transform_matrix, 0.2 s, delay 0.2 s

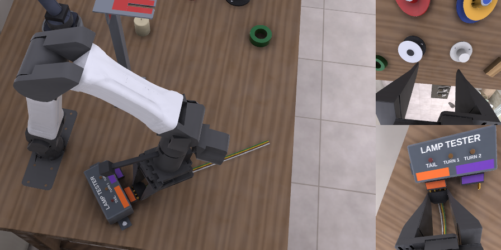R 289 -366 30, -22 -25 -94, -67 74 -3, 34. L 396 296 120, 5 0 -100, 4 100 0, 75. Camera 447 -638 975, -9 42 -90, 98 20 0
right matrix: -0.704 -0.675 -0.220 0.289 -0.629 0.737 -0.246 -0.366 0.329 -0.035 -0.944 0.030; gripper: 0.034
left matrix: -0.998 0.040 0.052 0.396 0.040 0.999 -0.002 0.296 -0.052 0.000 -0.999 0.120; gripper: 0.075

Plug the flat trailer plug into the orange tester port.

right matrix: -0.701 -0.680 -0.217 0.286 -0.635 0.733 -0.243 -0.368 0.324 -0.033 -0.945 0.031; gripper: 0.023
